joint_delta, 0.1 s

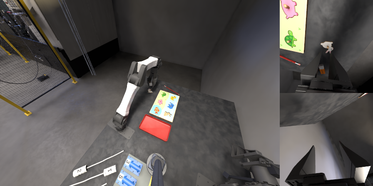R joints -50 -83 173 15 32 4, 267 -322 964, 98 14 -14, -10 96 28, 75. L joints 0 46 56 78 90 10, 479 287 906, 1 -1 -100, -17 98 -1, 26. Camera -93 43 1495, 57 36 -73, 54 -84 0

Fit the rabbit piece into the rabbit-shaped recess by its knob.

L487497523486502520500
